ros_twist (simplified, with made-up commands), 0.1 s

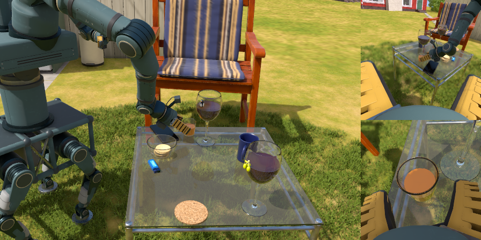R 465 -468 500, 70 -41 -59, -50 -86 0, 73. L 508 38 750, 2 -100 -7, -100 -2 -6, 87. Camera -472 -1250 1140, 68 58 -45, 66 -75 4

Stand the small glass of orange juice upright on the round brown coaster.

right_twist: {linear: {x: 0.038, y: -0.024, z: -0.050}, angular: {x: 0.00, y: 0.00, z: 0.00}}
right_gripper: {position: 0.072}
left_twist: {linear: {x: 0.000, y: 0.000, z: 0.000}, angular: {x: 0.00, y: 0.00, z: 0.00}}
left_gripper: {position: 0.087}
